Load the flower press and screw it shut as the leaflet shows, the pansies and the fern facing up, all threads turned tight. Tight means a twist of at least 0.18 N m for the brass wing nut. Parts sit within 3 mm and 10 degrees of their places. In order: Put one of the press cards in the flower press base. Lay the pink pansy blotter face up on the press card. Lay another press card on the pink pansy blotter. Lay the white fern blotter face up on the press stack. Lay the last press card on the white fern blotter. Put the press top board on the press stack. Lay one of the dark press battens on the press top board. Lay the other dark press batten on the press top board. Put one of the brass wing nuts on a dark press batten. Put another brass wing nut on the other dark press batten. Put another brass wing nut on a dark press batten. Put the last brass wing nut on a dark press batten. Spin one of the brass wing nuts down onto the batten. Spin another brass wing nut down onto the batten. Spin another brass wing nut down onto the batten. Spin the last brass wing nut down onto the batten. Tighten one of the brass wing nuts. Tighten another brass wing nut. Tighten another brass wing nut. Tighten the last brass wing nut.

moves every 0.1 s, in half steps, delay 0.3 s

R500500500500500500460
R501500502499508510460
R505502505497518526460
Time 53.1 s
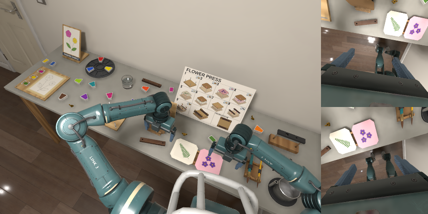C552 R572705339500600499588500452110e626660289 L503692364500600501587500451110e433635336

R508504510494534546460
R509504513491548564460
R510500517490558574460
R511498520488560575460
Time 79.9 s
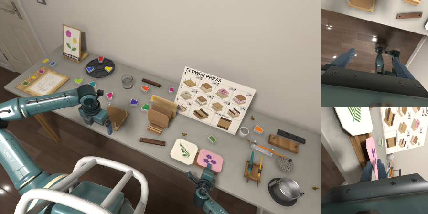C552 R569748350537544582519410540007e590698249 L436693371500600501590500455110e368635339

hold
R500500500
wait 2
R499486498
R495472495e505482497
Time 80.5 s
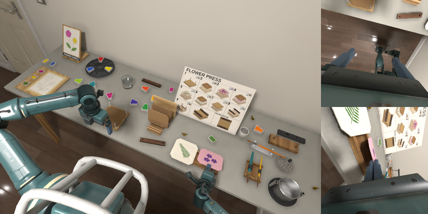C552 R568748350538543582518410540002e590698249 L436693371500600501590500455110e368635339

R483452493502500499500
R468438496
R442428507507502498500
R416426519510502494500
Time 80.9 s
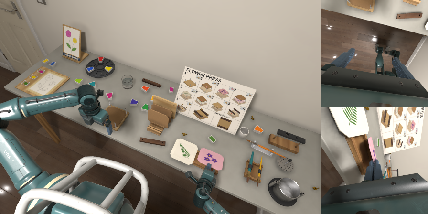C552 R567742350538543582517410539002e591695249 L436693371500600501590500455110e368635339

R404426526512502493500e478508596
R402426527512500493500e468506605
R404428526512500493500e459504607
R411434524512502495500e452504603
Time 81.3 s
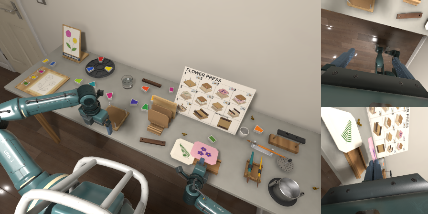C552 R551727353540537584515407533002e589696262 L436692371500600501590500455110e368635339

R431446519509502496500e458498580
R453464512507500496500
R478482506
R493494502
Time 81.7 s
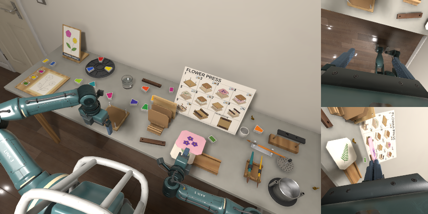C552 R533713358542528586511404526002e580696282 L436693371500600501590500455110e368635339

hold
hold
hold
B500502500
B501506500
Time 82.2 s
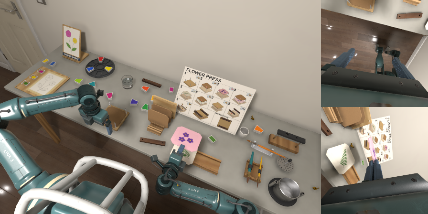C552 R530711359542526587510403524002e578696285 L436693371500600501590500455110e368635339

B501511500
B502516500
B502520501
B502523501
B503527501
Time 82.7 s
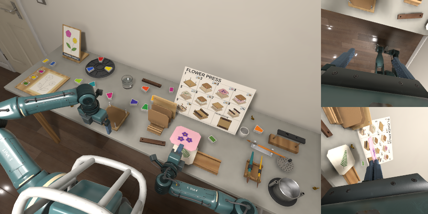C552 R528711360542526587510404524002e574696288 L434692372500600501590500455110e364635341

B503530500
B504533500
B504534501
B504536501
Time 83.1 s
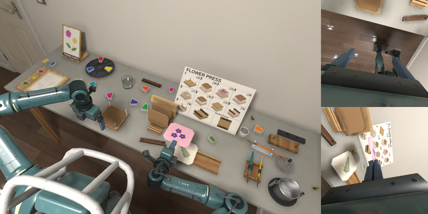C552 R519711366542526587510403524002e565696294 L425692378500600501590500456110e355635347

B504538501
B504539501
B504539501
B504539501
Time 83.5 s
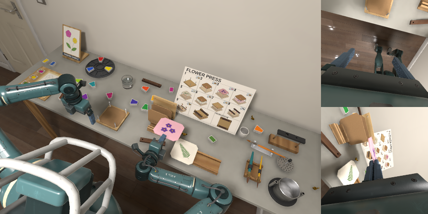C552 R506711374542526587510404524002e552696302 L412692386500600501590500456110e342635355

B504538501
B504537501
B504535500
B503533500
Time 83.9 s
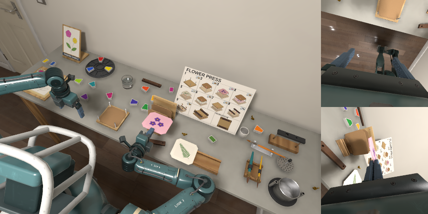C552 R492711383541526587510404524002e538696311 L397692394500600501590500456110e327635363

B503530501
B503526501
B503522500
B502519500
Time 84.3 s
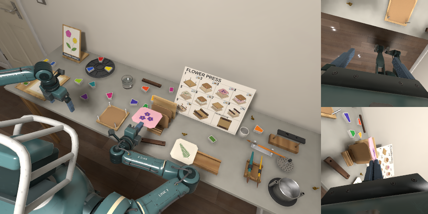C552 R479711391541526587510404524002e526696319 L385693402500600501590500456110e315635371

B501515500
B501511501
B501506500
hold
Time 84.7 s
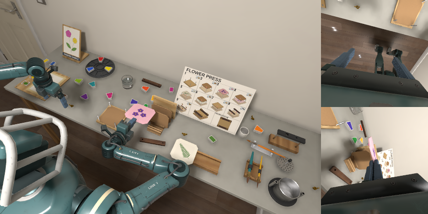C552 R471711396541526587510404524002e519696323 L377693407500600501590500456110e308635375

hold
hold
hold
hold
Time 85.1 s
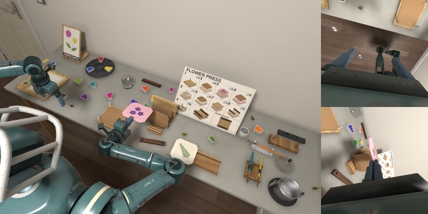C552 R469711397541526587510404524002e517696324 L375693408500600501590500456110e307635376

R478512511
R453524522
R425540534
R406550541e415536570
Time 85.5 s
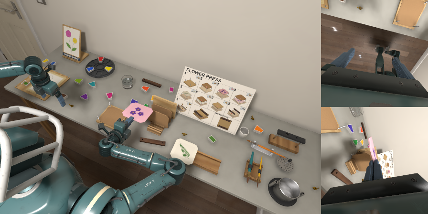C552 R468711398541526587510403524002e516697326 L375692408500600501590500456110e307635376

R397554545501500502500e403536567
R397552545e400536556
R404550542e403532544
R411548540500500500500
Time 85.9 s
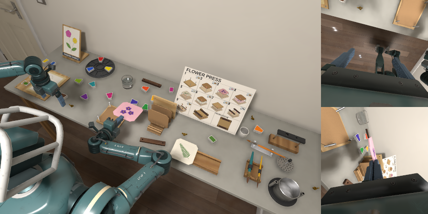C552 R450721406541526587510403524002e499704339 L375692408500600501590500456110e307635376

R430536531
R451524520
R477512510
hold
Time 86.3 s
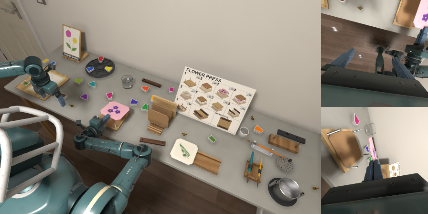C552 R431731414542526587511403523002e480710347 L375693408500600501590500456110e307635376

hold
hold
hold
hold
hold
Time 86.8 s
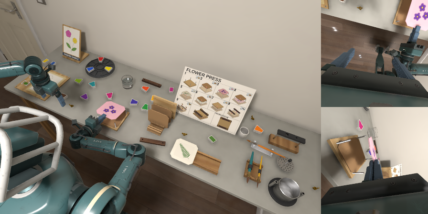C552 R428732416541526587511403524002e477711348 L375693408500600501590500456110e307635376

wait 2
R496506507
R493512512499500502500
R490516516498500501500
R490514514
R494516509
R498522506
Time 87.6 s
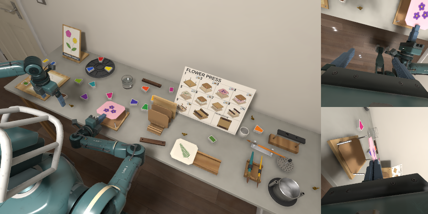C552 R427734418542526587511404524002e475712348 L375693408500600501590500456110e307635376

R502534507
R504544507
R504550507e493514494
R502546507
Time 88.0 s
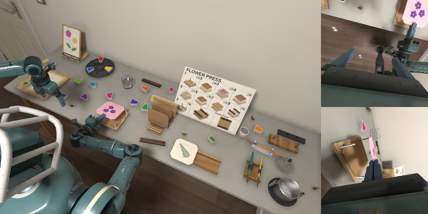C552 R426738420541527587511404525002e474714348 L375692408500600501590500456110e307635376

R501536504
R500524500500500500540
R501512498500500500540
R500504500500500500539
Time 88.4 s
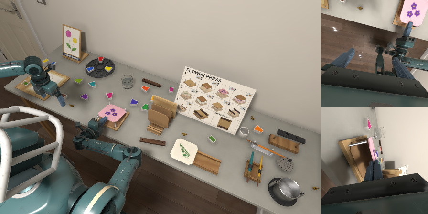C552 R427748421541527587511404525002e472717346 L375692408500600501590500456110e307635376

hold
hold
hold
hold
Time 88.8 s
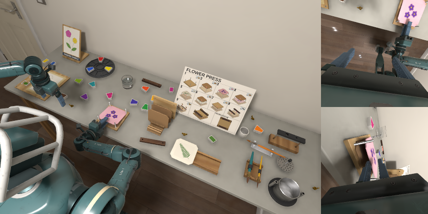C552 R427750421542527587511404524030e472718346 L375693408500600501590500456110e307635376

hold
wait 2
R498500493
R495500486
R495496480498500501500
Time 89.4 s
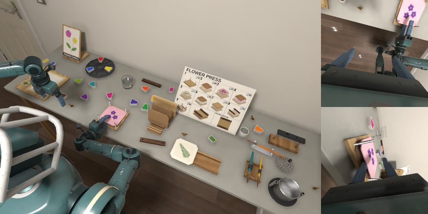C552 R427750421542527587511404524047e472718346 L375693408500600501590500456110e307635376

R499486479491500504479
R518458486474500512500
R541430494459500520500e558454507
R558410501450502524500
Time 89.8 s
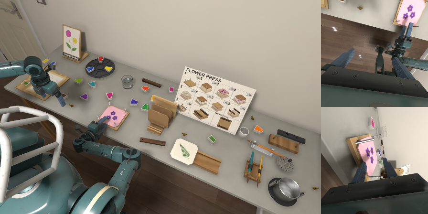C552 R426749417541530586512405527041e473718345 L375693408500600501590500456110e307635376

R564408503446500525500
R572418503443500526500
R581432501443500526500
R591452502445500527500
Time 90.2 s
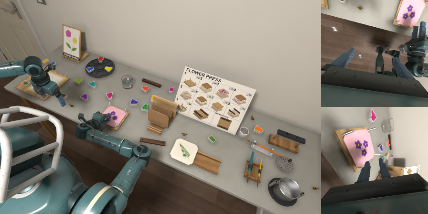C552 R437732417534563570527422557026e485708346 L375693408500600501590500456110e307635376

R600466504445500527500
R611484505445500527500
R614494506448500525500e525444499
R616500508456500519500e516440502
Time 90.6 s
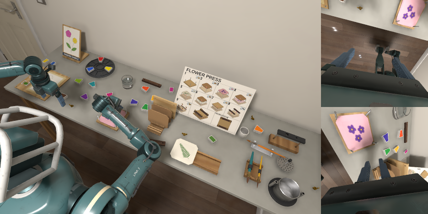C552 R456721417519590539539457581026e494698346 L375692408500600501590500456110e307635376

R617500511465500515500e505446503
R611504511476500512500e496460507
R607506512486500507500
R586506511493500502500
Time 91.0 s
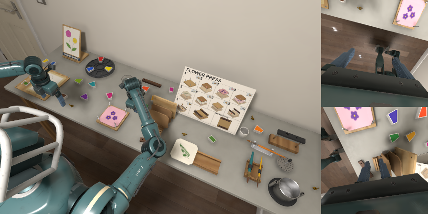C552 R481720419503600507543492590026e497687346 L375692408500600501590500456110e307635376

R562504508
R531502506
R512502503
hold
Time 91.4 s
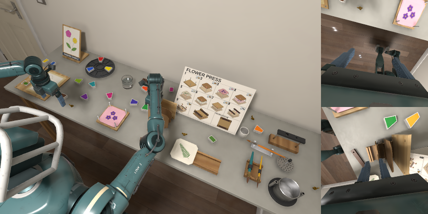C552 R499721421499600500543501590026e495681348 L375693408500600501590500456110e307635376

hold
hold
hold
hold
hold
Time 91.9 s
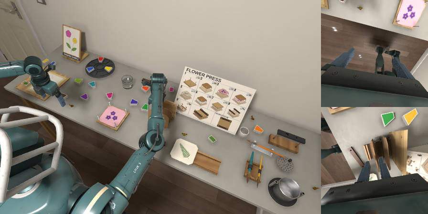C552 R500721421500600500543500590026e494680348 L375693408500600501590500456110e307635376

hold
R506512500
R513524499
R515530498
R513530499
R508526500
R504524501
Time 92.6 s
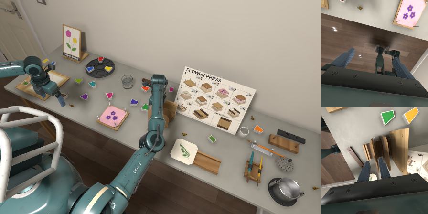C552 R502724421500600500543500590026e495682347 L375693408500600501590500456110e307635376

R500522500
R500520500
R500512500
R500506500
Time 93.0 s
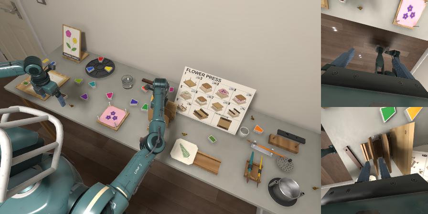C552 R503730421500600500543500590026e495685347 L375693408500600501590500456110e307635376

hold
R500500500500500500474
hold
hold
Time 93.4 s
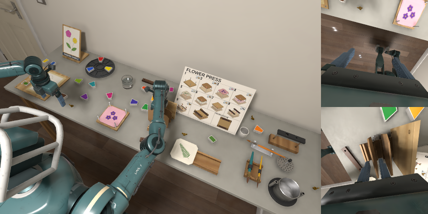C552 R503732421500600500543500590026e495686347 L375693408500600501590500456110e307635376

hold
hold
hold
hold
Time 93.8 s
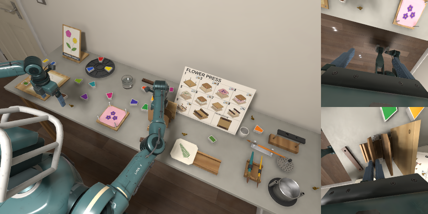C552 R503732421500600500543500590003e495686347 L375693408500600501590500456110e307635376

hold
R500484500
R500468500501500498500
R497454495510500494500
R493452488519500491500
R493466480528500487500
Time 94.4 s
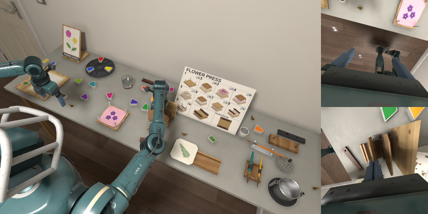C552 R503730421500600500543500590003e495684347 L375693408500600501590500456110e307635376

R488484476533500484500
R486490475538500483500
R474492472543500480500e556532432
R460496471549500478500e547536432
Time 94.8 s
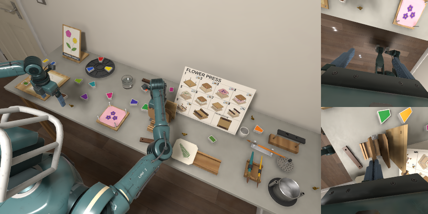C552 R502722418508598515542483589003e508690337 L375692408500600501590500456110e307635376

R444502468554498475500
R425506472557498474500
R403510476557498472500
R385514481554500475500
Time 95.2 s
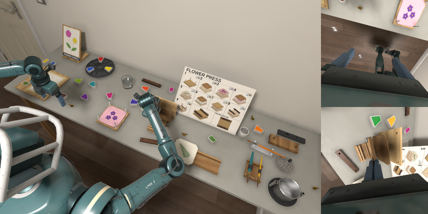C552 R496721412523586546537448577003e518698323 L375693408500600501590500456110e307635376

R377514488549500478500
R375514495544500481500
R379516503538500481500
R387518511529500485500
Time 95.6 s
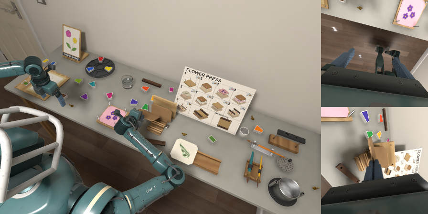C552 R475723407536555575524417550003e512709324 L375692408500600501590500456110e307635376

R391520520522500489500
R399522531514500495500e408518548
R405524537507498498500e412510543
R425520534e428506530
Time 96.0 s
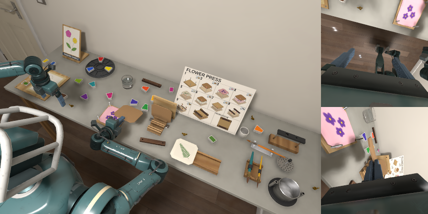C552 R450727409542530586513405528003e494718336 L375692408500600501590500456110e307635376

R446516525e445504520
R472508513
hold
hold
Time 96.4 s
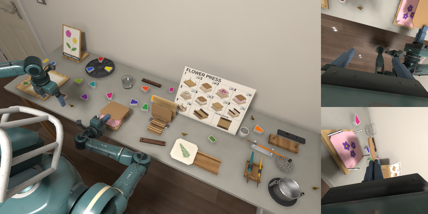C552 R431731416542525587511403523003e478720343 L375693408500600501590500456110e307635376

hold
hold
hold
hold
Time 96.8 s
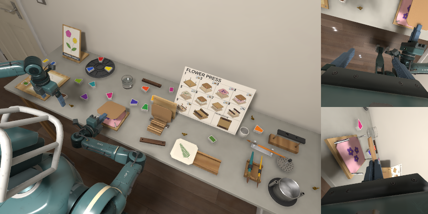C552 R429732417541526587511403523003e477720343 L375693408500600501590500456110e307635376

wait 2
R494506507
R489512511
R484516512498500499500
R487516511
R494516509
R498520506
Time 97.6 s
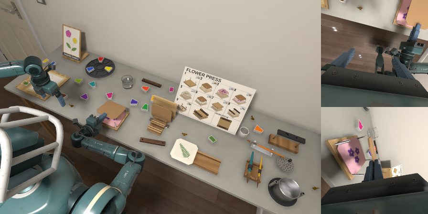C552 R428734418541526587511403524003e474720344 L375693408500600501590500456110e307635376

R502532507
R504542507
R504546507
R504546507
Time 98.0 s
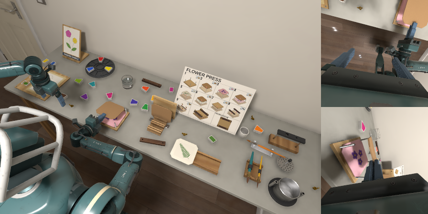C552 R427738420541526587511404524003e473722343 L375692408500600501590500456110e307635376

R503536505
R500522500500500500540
R500510500500500500540
R500504500500500500540
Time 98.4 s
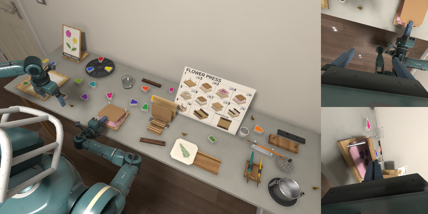C552 R427747422542526587511404524003e472725341 L375693408500600501590500456110e307635376

hold
hold
hold
hold
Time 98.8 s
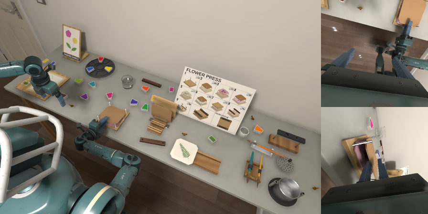C552 R427749422542526587510404524029e471725341 L375693408500600501590500456110e307635376

hold
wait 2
R498500493
R495498486
R491498479
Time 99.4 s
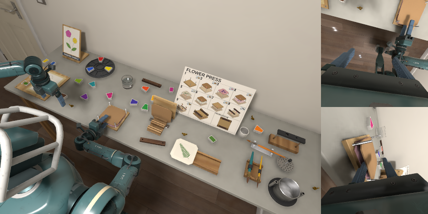C552 R427749421542526587511404524046e471725341 L375693408500600501590500456110e307635376

R495494474500500500524e507500498
R518472465498500501500e532492496
R548448461493500502500e562482494
R570430457491500504500e580476486
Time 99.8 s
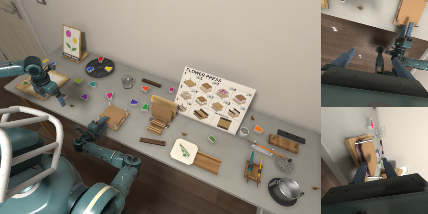C552 R426749417542526587511404524051e472726340 L375693408500600501590500456110e307635376

R582422456491502504500e586472480
R589426454491502504500e591468471
R594438451493500504500e594468459
R601452448493500504500
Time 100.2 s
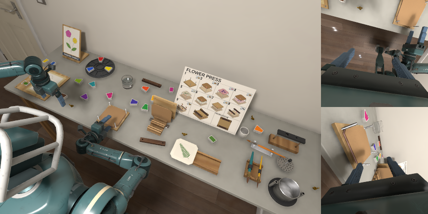C552 R439735408541532585513405530070e487721337 L375692408500600501590500456110e307635376

R606464446493500504500
R610480445493502504500
R613492441493502502500
R616498440493500502500e589454377
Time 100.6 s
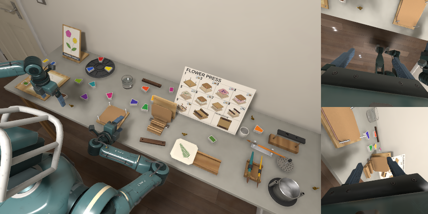C552 R459725397539539584516408535070e507715325 L375693408500600501590500456110e307635376

R616502440493500502500
R611508443495502503500
R606516444495502503500
R601526446
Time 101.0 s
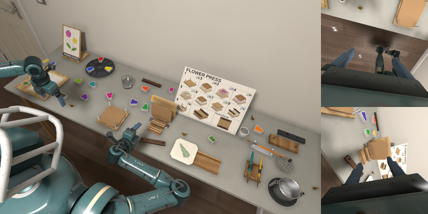C552 R483724385538544581518410540070e525707300 L375693408500600501590500456110e307635376

R594534451498500501500
R587544455
R584552458
R579558461
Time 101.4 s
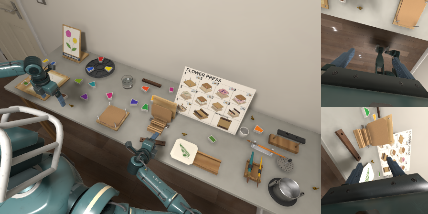C552 R504729373538546580520411542070e531695272 L375692408500600501590500456110e307635376

R574558462
R560548469
R541536478
R522520489
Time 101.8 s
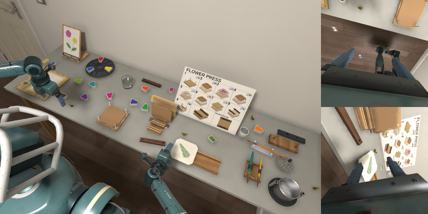C552 R521740364538547580520411542070e529687257 L375692408500600501590500456110e307635376

R507506496
hold
hold
hold
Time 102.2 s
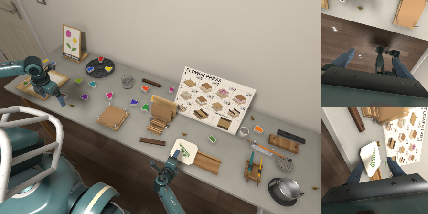C552 R526745361538547580520412542070e528685255 L375693408500600501590500456110e307635376

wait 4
R500508506498500499500
R503516513
R504522516498498499500
R503520513
R503514511
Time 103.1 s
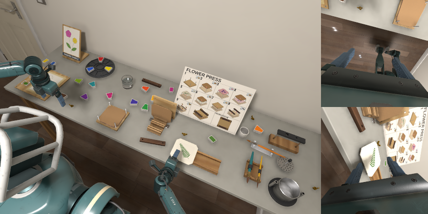C552 R526746362538547580520412543070e528687256 L375692408500600501590500456110e307635376

R505510514
R508510517
R509512521
R509510519
